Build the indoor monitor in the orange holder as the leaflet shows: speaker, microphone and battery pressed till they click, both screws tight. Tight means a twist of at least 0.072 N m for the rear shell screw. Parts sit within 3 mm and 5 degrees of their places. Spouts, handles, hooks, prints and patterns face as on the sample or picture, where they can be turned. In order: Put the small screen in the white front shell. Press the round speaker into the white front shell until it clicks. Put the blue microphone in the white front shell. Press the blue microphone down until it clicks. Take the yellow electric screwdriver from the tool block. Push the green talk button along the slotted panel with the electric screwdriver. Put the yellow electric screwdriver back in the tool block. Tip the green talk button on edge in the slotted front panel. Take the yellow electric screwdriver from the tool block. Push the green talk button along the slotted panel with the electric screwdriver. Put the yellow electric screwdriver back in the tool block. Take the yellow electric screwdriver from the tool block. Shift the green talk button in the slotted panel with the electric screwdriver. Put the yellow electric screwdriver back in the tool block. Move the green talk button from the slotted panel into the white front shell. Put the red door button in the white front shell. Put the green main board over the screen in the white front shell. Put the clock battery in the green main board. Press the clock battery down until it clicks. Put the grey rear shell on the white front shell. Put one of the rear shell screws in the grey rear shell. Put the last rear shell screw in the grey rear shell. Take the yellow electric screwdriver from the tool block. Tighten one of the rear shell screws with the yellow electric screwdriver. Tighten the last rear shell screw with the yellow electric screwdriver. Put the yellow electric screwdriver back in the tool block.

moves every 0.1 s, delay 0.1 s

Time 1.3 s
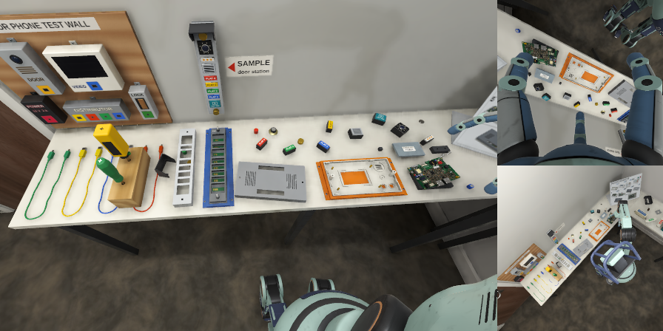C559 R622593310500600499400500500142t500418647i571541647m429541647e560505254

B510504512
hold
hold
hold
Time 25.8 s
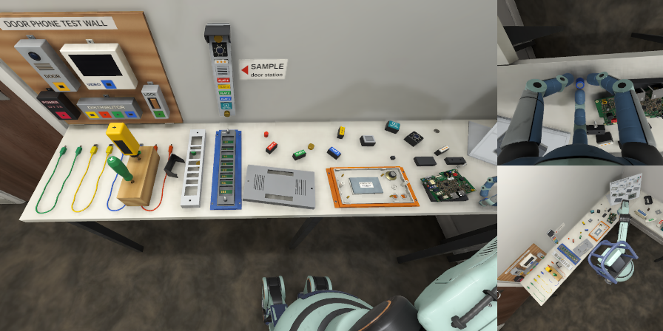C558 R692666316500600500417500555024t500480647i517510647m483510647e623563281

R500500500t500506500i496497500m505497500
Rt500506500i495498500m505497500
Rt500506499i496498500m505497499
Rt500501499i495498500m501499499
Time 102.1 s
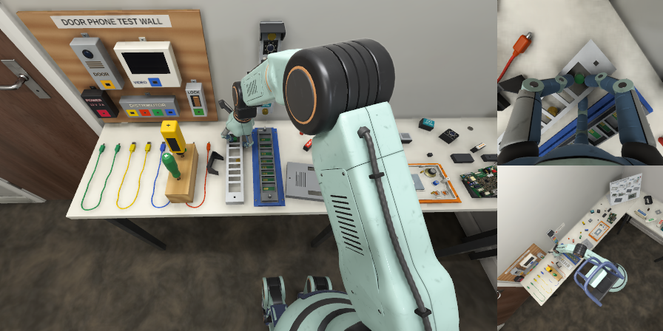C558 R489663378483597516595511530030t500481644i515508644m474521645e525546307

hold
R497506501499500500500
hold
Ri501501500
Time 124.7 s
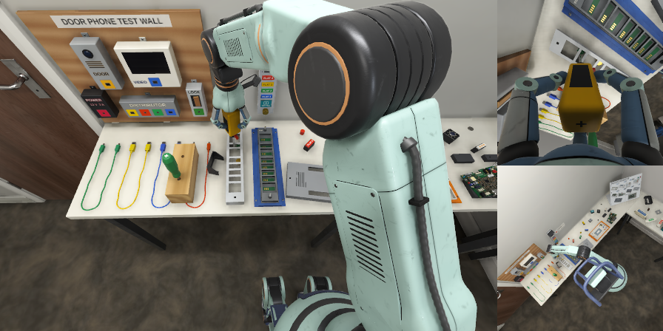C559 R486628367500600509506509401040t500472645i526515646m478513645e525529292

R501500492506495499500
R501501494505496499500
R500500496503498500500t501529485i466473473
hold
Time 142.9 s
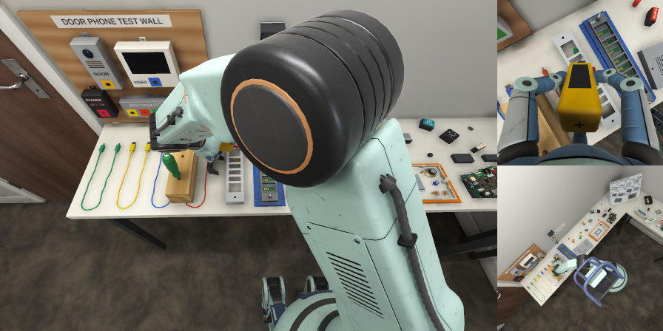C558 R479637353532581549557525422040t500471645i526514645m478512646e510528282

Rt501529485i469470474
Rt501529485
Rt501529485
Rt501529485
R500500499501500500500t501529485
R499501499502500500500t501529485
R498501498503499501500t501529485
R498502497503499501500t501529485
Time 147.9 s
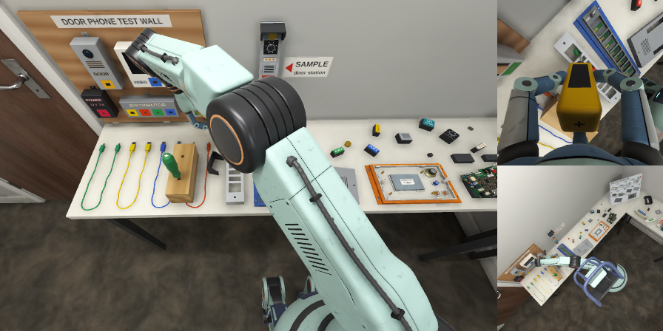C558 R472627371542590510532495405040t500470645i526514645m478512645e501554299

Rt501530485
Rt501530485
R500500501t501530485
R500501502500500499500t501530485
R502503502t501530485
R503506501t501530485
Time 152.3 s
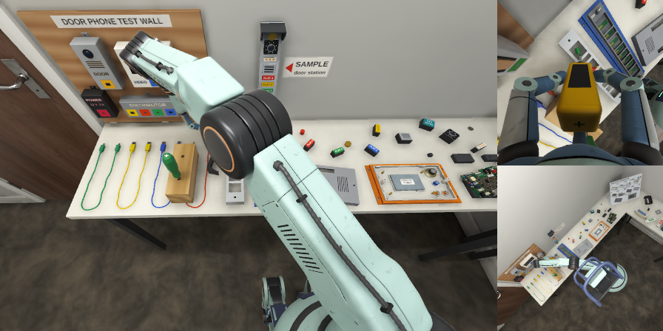C558 R468629372543590510532495405040t500470645i526514645m478512645e497561300

R499507500t501530485
R500506501t501530485
R501505501t501530485
R501503501t501530485
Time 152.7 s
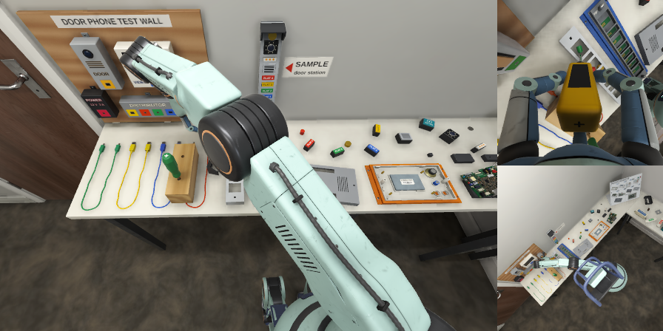C558 R467632372543590510532495405040t500470645i526514645m478512645e497562301

R501501502t501530485
R501499503t501530485
R501499503t501530485
R501500503t501530485
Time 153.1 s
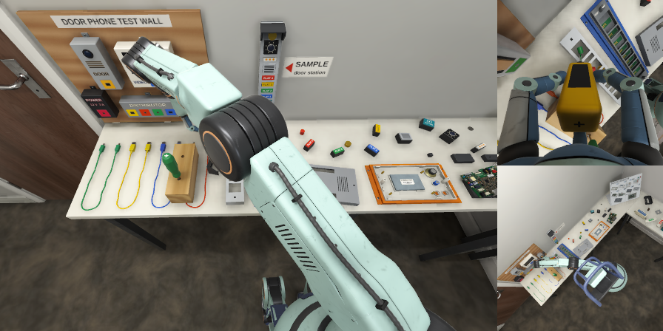C558 R468632373543590510532495405040t500470645i526514645m478512645e497564301

R501500503t501530485
R501499502t501530485
R501499502t501530485
Rt501530485
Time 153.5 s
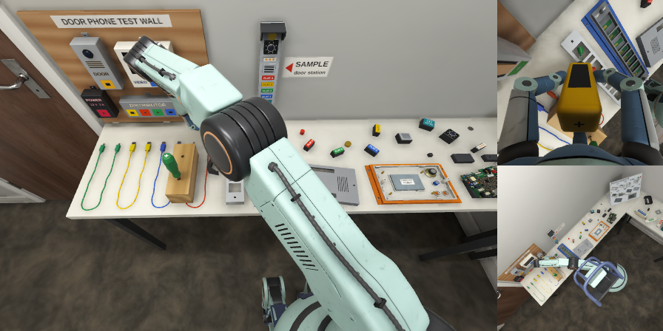C558 R468632374543590510532495405040t500470645i526514645m478512645e497565302

Rt501530485
Rt501530485
Rt501530485
Rt501530485
Rt501530485m516488492
Rt501530485
Rt501530485
Rt501530485
R499498499t501530484
R498496497t501530484
R497492497501501500500t501530484
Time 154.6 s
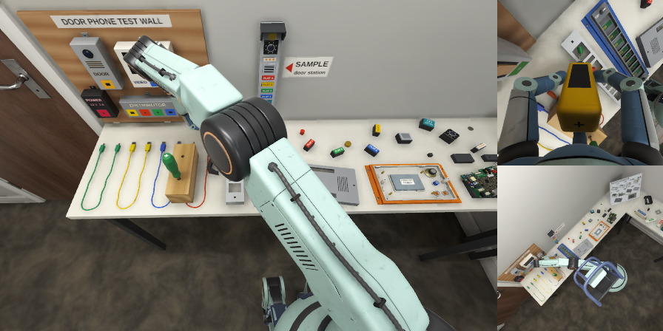C559 R468632374543590510532495405040t500470645i526514645m478511646e497565302

R496489497501502500500t501530484i469471474m517489491
R499487498502505502500t501530484
R502486499504508504500t501530484
R508487500505511507500t501530485
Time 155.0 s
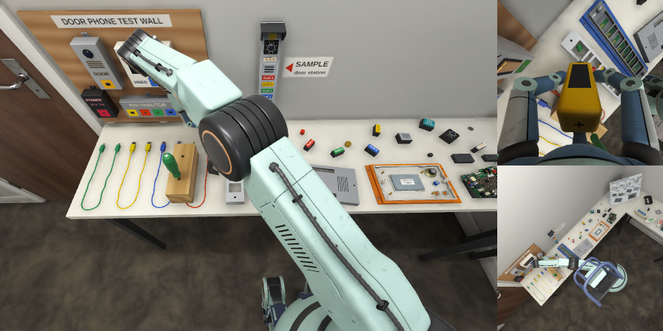C559 R467627373541591510525499403040t500470645i526514645m478511646e498561300

R511489500506513509500t501530485
R514491500506514510500t501530485
R515492501505515511500t501530485
R516493503504515511500t501530485
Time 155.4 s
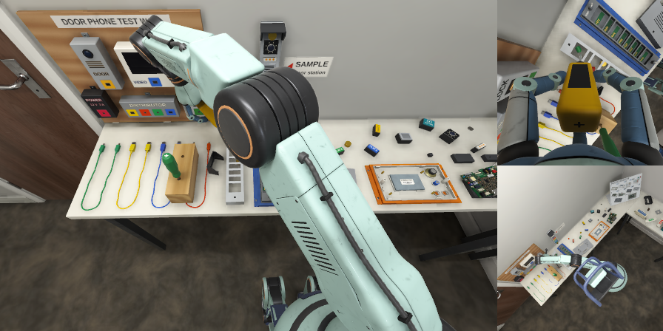C558 R473623373529595511504510401040t500470645i526514645m478511646e506547299

R517495504503515511500t501530485
R517496505502515512500t501530485
R518496507501515512500t501530485
R517497508501515511500t501530485i469471475
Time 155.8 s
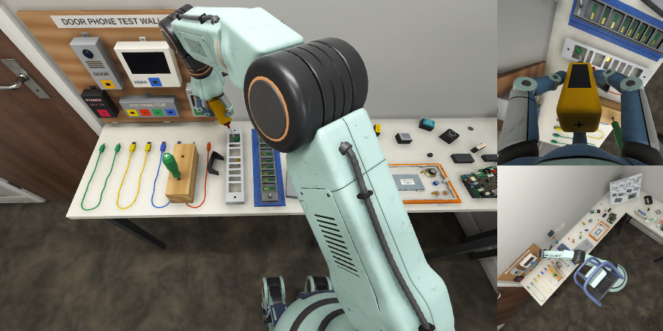C558 R480622375515598509479512403040t500470645i526514645m478511646e516539298

R515499508501516509500t501530485
R513500508499517508500t501530485
R511500510498517507500t501530485
R509501510499516505500t501530485
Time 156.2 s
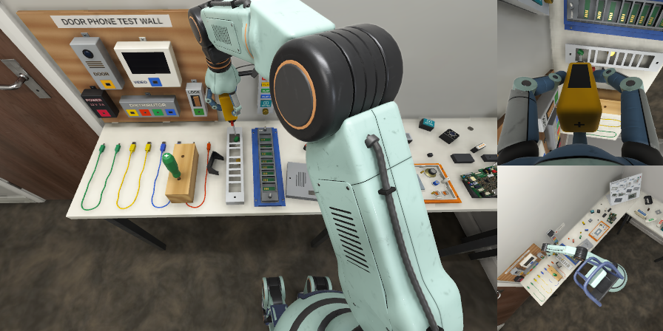C558 R485622379504600506454508412040t500470645i526514645m478511646e521538300

R508502508499516504500t501530485
R506501507499514503500t501530485
R504501506499512502500t501530485
R503501504500509501500t501530485
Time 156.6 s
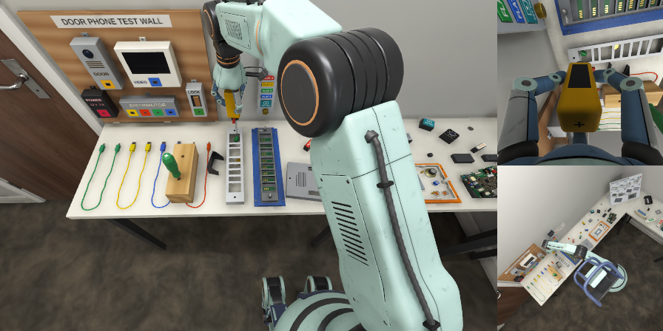C558 R488622382501600505437504422040t500470645i526514645m478511646e523540302

R502500502500507500500t501530485
Rt501530485
Rt501530485
Rt501530485
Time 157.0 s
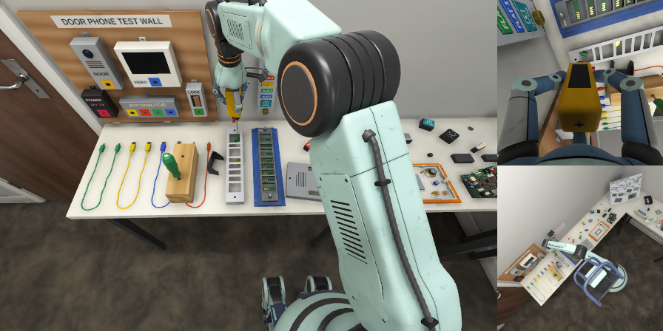C558 R488623382501600504431504427040t500470645i526514645m478511646e523541302

Rt501530485
Rt501530485
Rt501530485
Rt501530485
Rt501530485
Rt501530485
R500502500500500501500t501530485
R501504500500501502500t501530485
R501506500t501530485
R501507500t501530485
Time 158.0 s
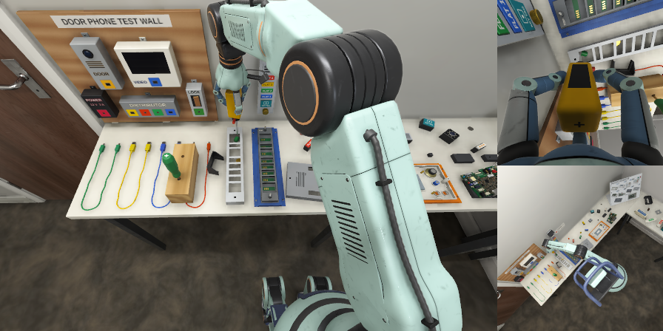C558 R488624382499600504431503428040t500470645i526514645m478511646e523541303

R500507500t501530485
R500505500t501530485
R500503500t501530485
Rt501530485
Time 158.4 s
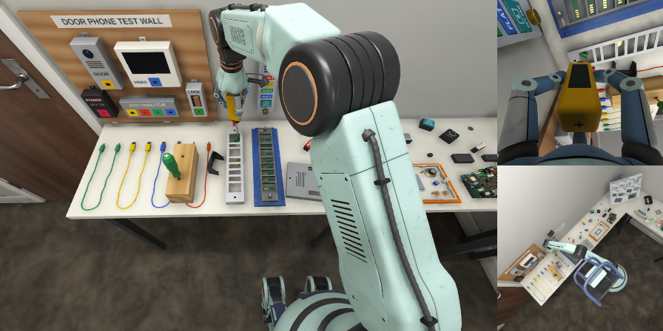C558 R489627382500600504431503428040t500470645i526514645m478511646e523542303

R500499499t501530485
R499498499t501530485
R499498499t501530485
R499498498t501530485
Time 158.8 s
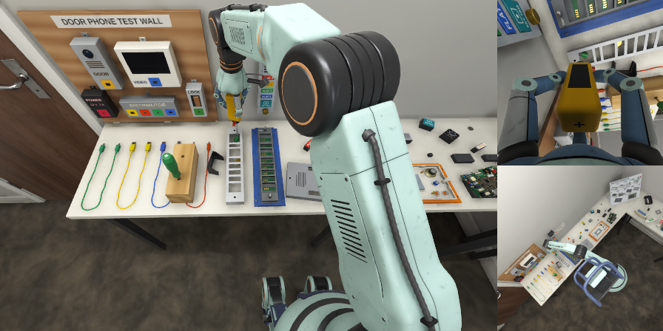C558 R488627382500600504431503428040t500470645i526514645m478511646e523541303

R500497498t501530485
R500497499t501530485
R499498499t501530485
R499498498t501530485
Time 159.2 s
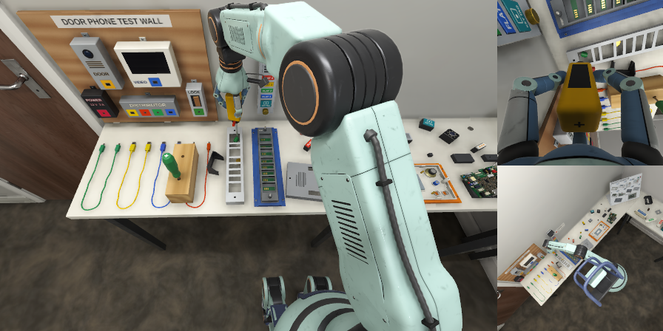C558 R488626382500600504431503428040t500470645i526514645m478511646e523541302

R499498498t501530485
R499498498t501530485
Rt501530485
R500498499t501530485
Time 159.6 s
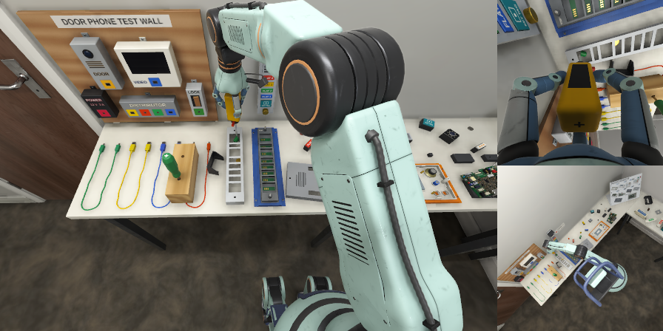C558 R488626381500600504431503428040t500470645i526514645m478511646e523540302

Rt501530485
Rt501530485
Rt501530485
Rt501530485
Rt501530485
Rt501530485
Rt501530485
R501498497t501530485
R502497495t501530485
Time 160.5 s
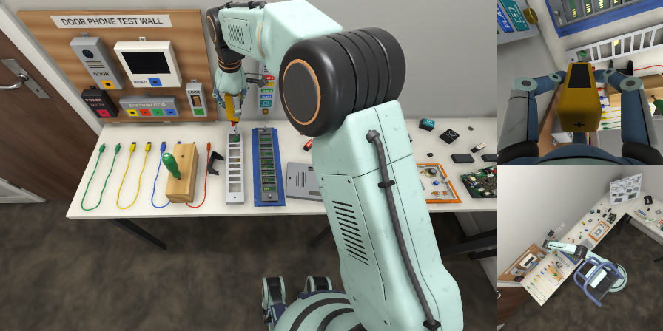C558 R488625381500600504431503428040t500470645i526514645m478511646e523539301

R503498493t501530485
R505501492t501530485
R504504493t501530485
R502506496t501530485
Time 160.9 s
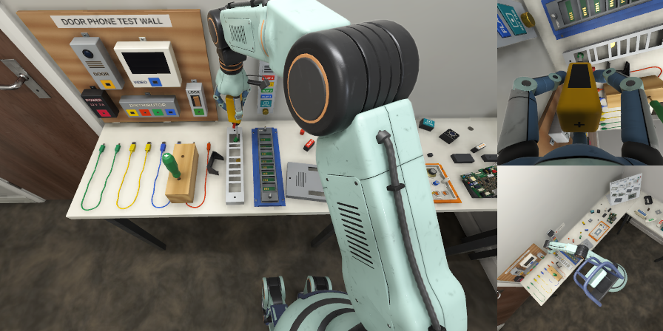C558 R489625378500600504431503428040t500470645i526514645m478511646e525536299

R500507499t501530485
R500506500t501530485
R499503501t501530485
R498501501t501530485
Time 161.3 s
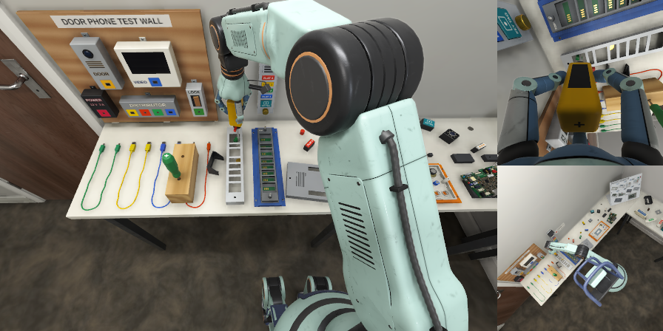C559 R489628377500600504431503428040t500470645i526514645m478511646e524537300

R498500501t501530485
R498499501t501530485
Rt501530485
Rt501530485
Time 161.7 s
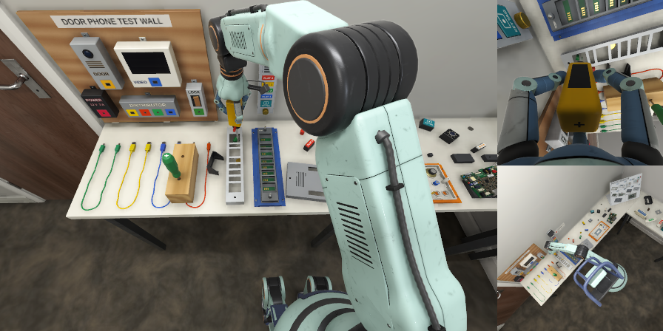C558 R488628378500600504431503428040t500470645i526514645m478511646e524538300

R500499498t501530485
R500499496t501530485
R498500494t501530485
R495500494t501530485
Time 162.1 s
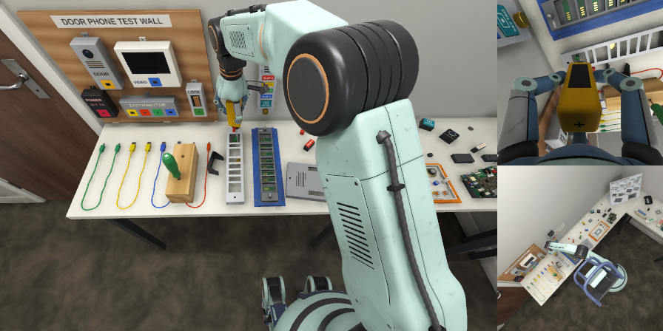C558 R488628376500600504431503428040t500470645i526514645m478511646e524537299

R492499496t501530485
R491499499t501530485
R493500501t501530485
R496500502t501530485
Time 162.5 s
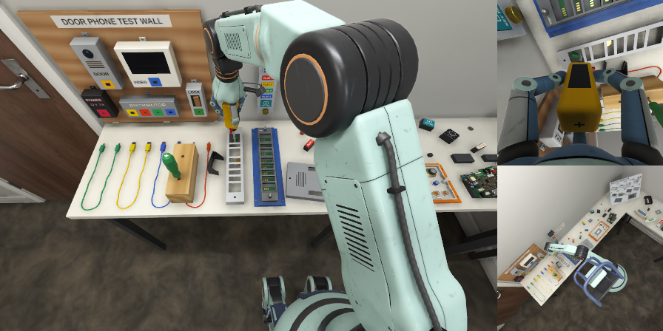C558 R485628375500600504431503428040t500470645i526514645m478511646e522537299

R499499503t501530485
R501499503t501530485
R502499503t501530485
R502499504t501530485
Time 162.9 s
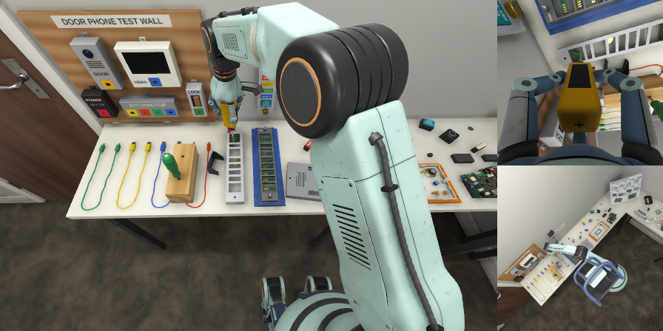C558 R485628376500600504431503428040t500470645i526514645m478511646e522538300

R502499504t501530485
R502500503t501530485m517490492
R501500503t501530485
R501500503t501530485
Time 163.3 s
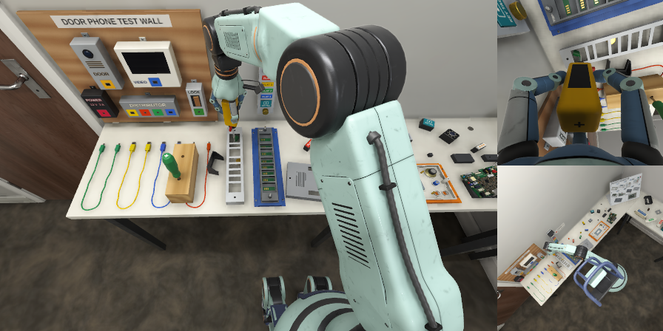C558 R486628378500600504431503428040t500470645i526514645m478511646e522539301

Rt501530485
R501499501t501530485
Rt501530485
R500499500t501530485
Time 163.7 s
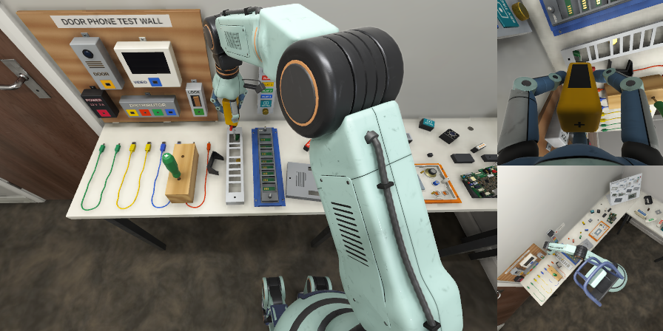C558 R486628379500600504431503428040t500470645i526514645m478512646e522540301

Rt501530485
Rt501530485
Rt501530485
Rt501530485m517489491
Rt501530485
R500495499t501530485
R499490498t501530485
R498483497t501530485
R498477496t501530485
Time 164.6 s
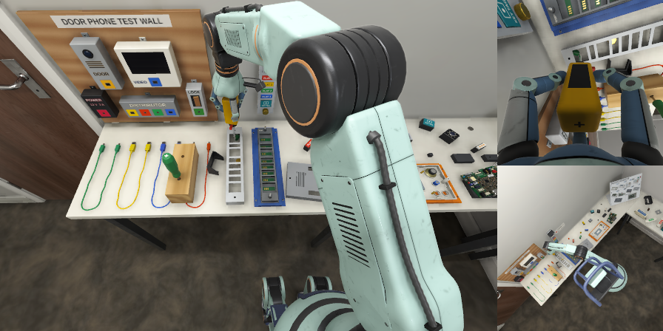C559 R486626378500600504431503428040t500470645i526514645m478512646e523539301

R495469494t501530485
R492462491500501500500t501530485
R487464488500506500500t501530485
R483473486499512501500t501530485
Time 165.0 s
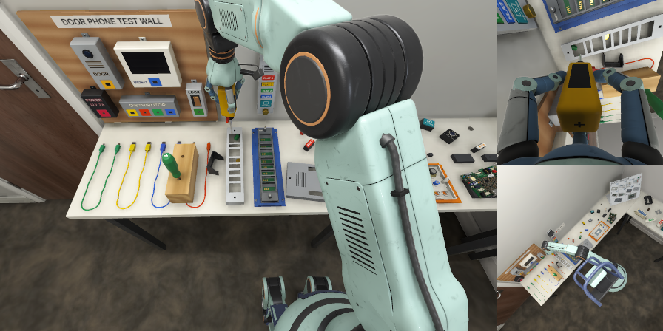C558 R483611375500600505429503429040t500470645i526514645m478512646e522533296

R480483487499516501500t501530485
R481492488499518501500t501530485
R481498488500519501500t501530485
R482500488500518501500t501530485
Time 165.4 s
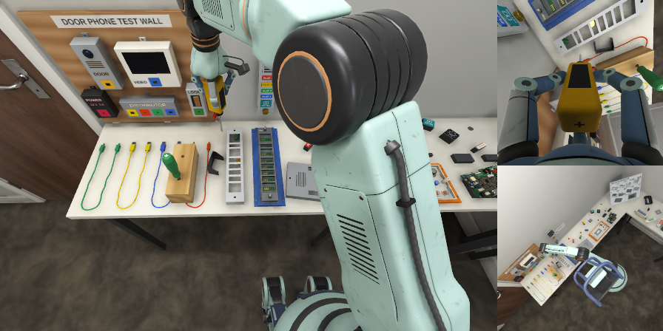C558 R475605370500600504414502449040t500470645i526514645m478512646e519532293

R482500489499518501500t501530485
R482500489499518501500t501530485
R483500489499518500500t501530485
R482500489500519501500t501530485
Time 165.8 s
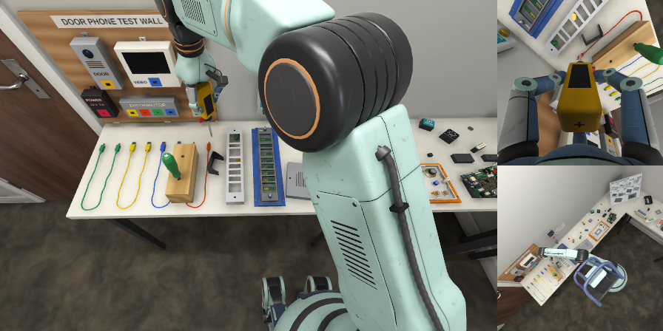C558 R468606365500600504404501471040t500470645i526514645m478512646e517532292

R482500489500519501500t501530485
R482500488499518501500t501530485
R483500489499518501500t501530485
R482500489500519501500t501530485
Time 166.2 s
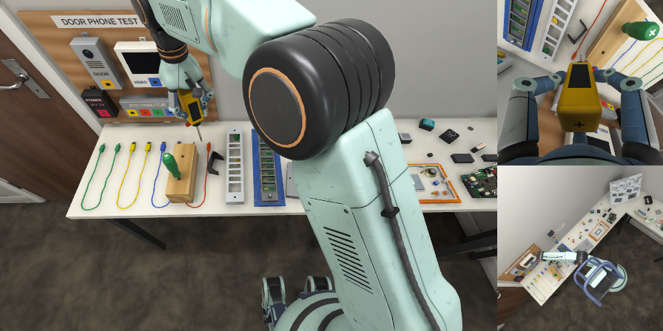C558 R460606361500600503400500498040t500470645i526514645m478512646e513533290

R482500489500519501500t501530485
R482500489499518501500t501530485
R482500489499518500500t501530485
R482500489500518500500t501530485
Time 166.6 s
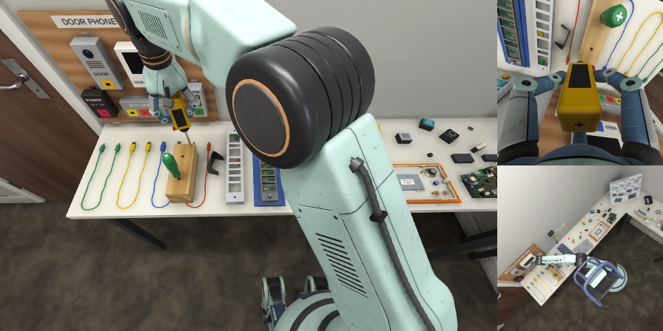C558 R451606356500600503405499530040t500470645i526514645m478512646e508535289

R486500490500515501500t501530485
R490499493500510501500t501530485
R495499497500506500500t501530485
Rt501530485
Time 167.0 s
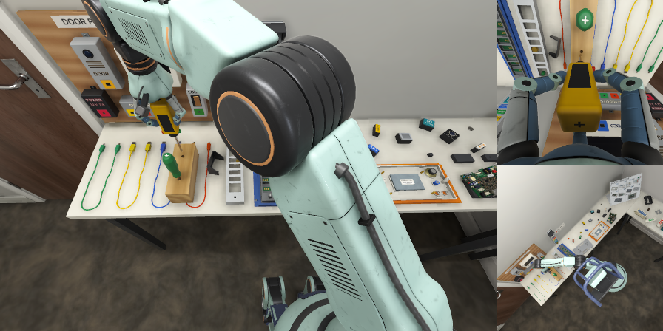C558 R446606352500600503412499547040t500470645i526514645m478512646e506536288

Rt501530485
Rt501530485
Rt501530485
Rt501530485
Rt501530485
Rt501530485
Rt501530485
R500503500t501530485
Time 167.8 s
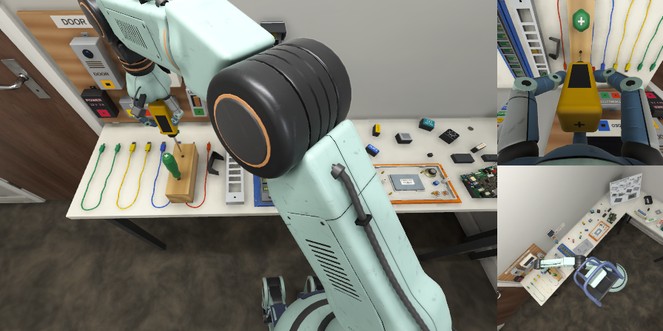C558 R445606352501600503413499549040t500470645i526514645m478512646e505536288

R500508500t501530485
R499512500499500500500t501530485
R499513501t501530485
R500513501t501530485
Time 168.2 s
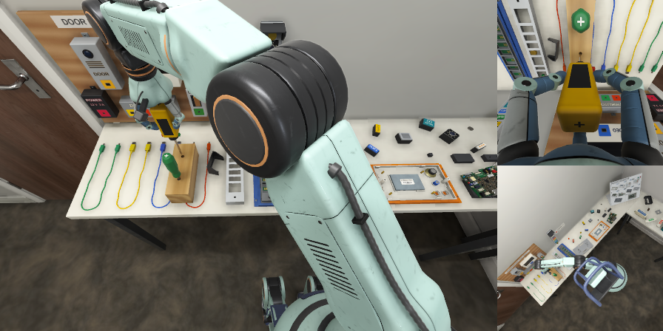C558 R445611352501600502413500549040t500470645i526514645m478512646e505537289

R500512500t501530485
R500515499t501530485
R500521500t501530485
R500524500t501530485
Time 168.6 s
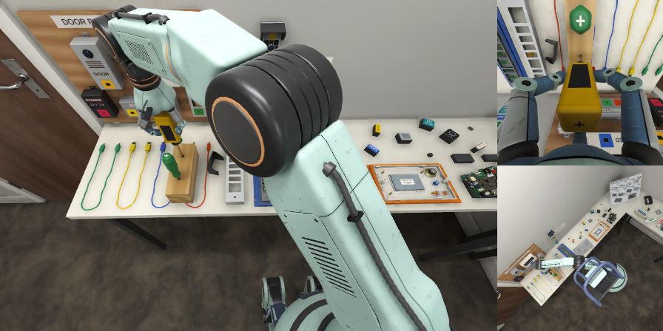C558 R445618352501600502413500549040t500470645i526514645m478512646e504539290

R500525500t501530485
R500520500t501530485
R500514500t501530485
R500507500t501530485
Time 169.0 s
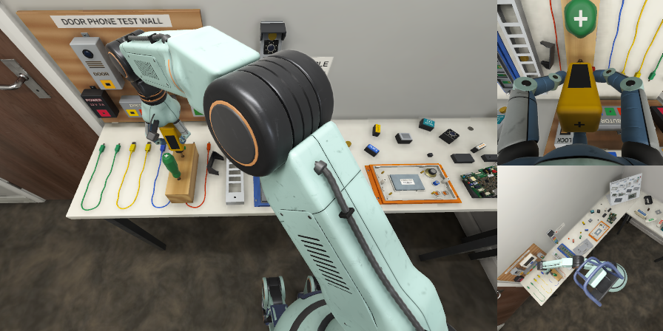C558 R445627352501600502413500549040t500470645i526514645m478512645e503541291

Rt501530485
Rt501530485
Rt501530485
R500500500t501526488i472474479m514490493
Rt501511496i487489494m506496498
Rt500499500i501500500m499500500
Rt500497500i502501500m498502500
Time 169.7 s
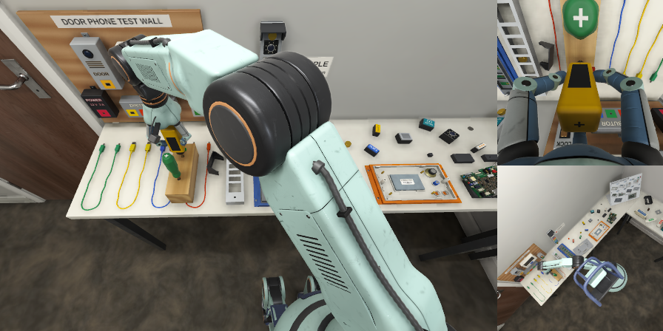C558 R445628352501600502413500549041t500469645i527514645m478512646e503541291

Rt500497500i503501500m497502500
hold
hold
Rt500501500m497502500
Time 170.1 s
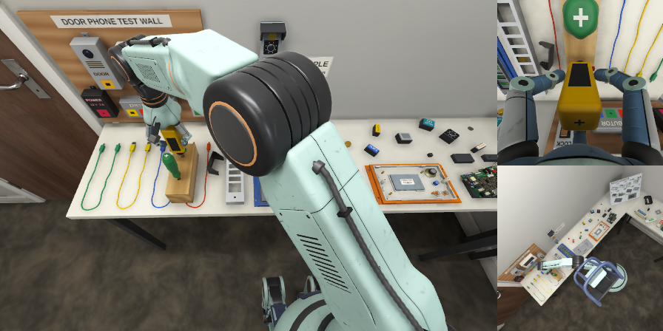C558 R445628352501600502413500549048t500466645i530516646m475514646e503541291

Rt500497500i502502500m493505500
R500497500t500489501i509507501m487509501
R500493500t500489501i509507501m488507501
R500487499t500492501
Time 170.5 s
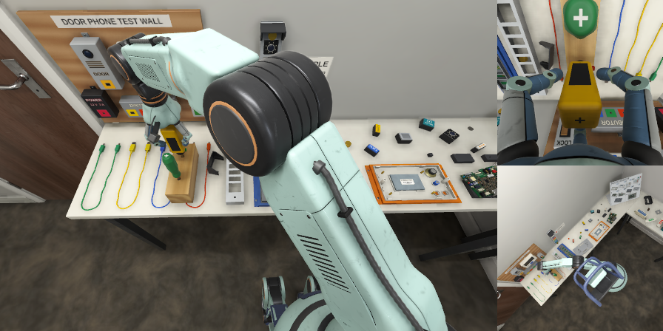C558 R445627352501600502413500549064t500459646i535519646m466520647e503541291

R500480499499500500500
R500472499m499501500
R501468499499500501500
R501468499
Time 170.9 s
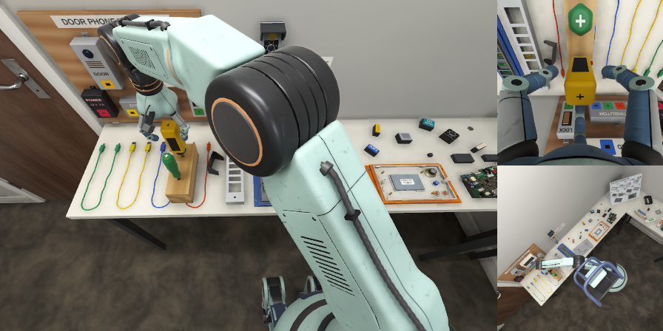C558 R445615352500600501413499549075t500454647i539523647m461522647e505538289

R501473499499500500500
R500481500
R500489500
R500495500
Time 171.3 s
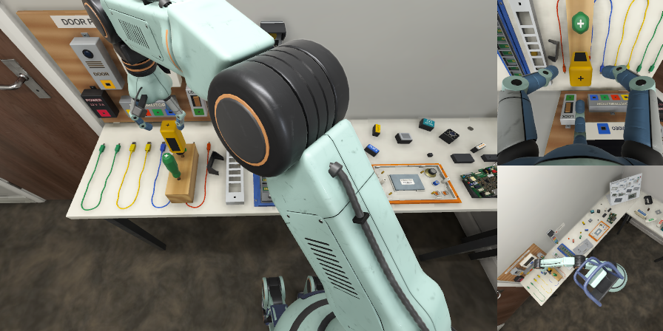C558 R445606352500600500413500549075t500454647i539523647m461523647e505537289

hold
hold
R502500501499504500500t500497500i503502500m497502500
R504500502499510501500t500485500i513508500m487508500
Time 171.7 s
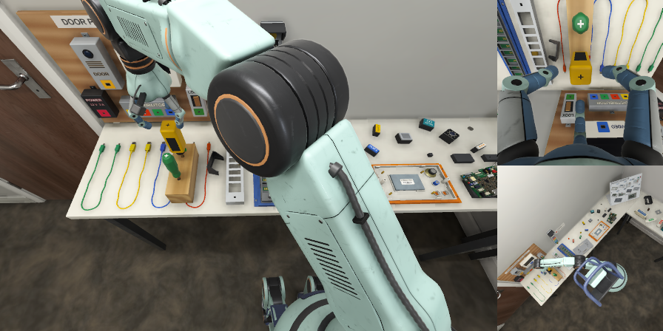C558 R445606352500600500414500551076t500454647i540523647m460523647e505537289

R505501503499515501500t500479500i518510500m482511500
R506500503498517501500
R506500503498518500500
R507500504499518500500
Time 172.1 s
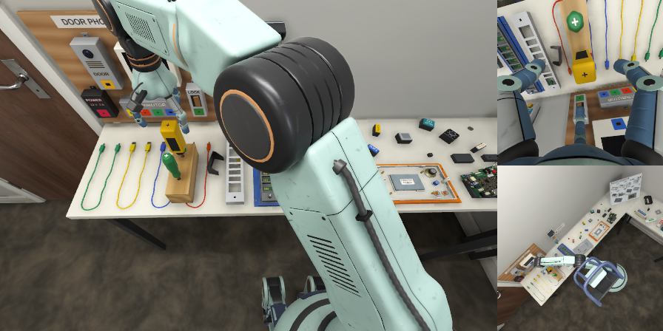C558 R448606353499600498429501570116t500433647i557533647m443533647e507537290

R507500504499518500500
R507499503498518501500
R507500503498518501500
R507500503498518500500
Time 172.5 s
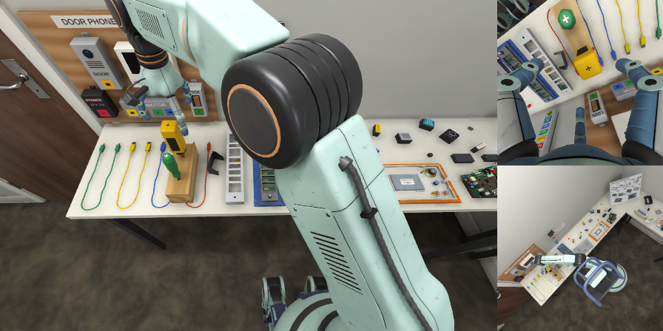C558 R451606354497600496451502587117t500433647i557533647m443534647e509536291

R507500503498518500500
R506500504498518500500
R506500504498518500500
R507501503498518500500
